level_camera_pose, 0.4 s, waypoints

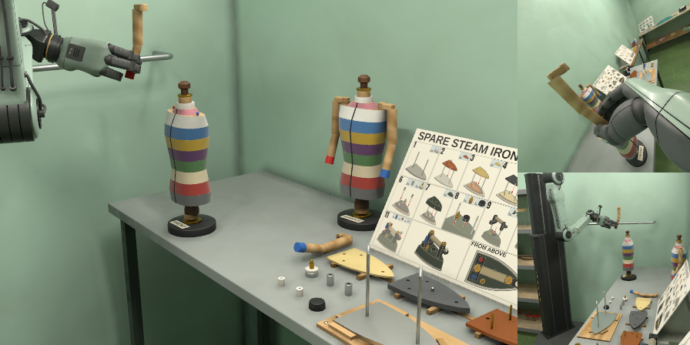R -311 176 1601, 63 39 68, 72 5 -69, 14, tips 20 38 148, 31 72 149, 10 71 150, -14 51 67. Base. Camera 598, -1 27 96, 100 2 0
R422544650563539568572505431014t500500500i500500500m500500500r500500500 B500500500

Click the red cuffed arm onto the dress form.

R422570650563538568572505431000t503536485i497483493m496482491r500499501
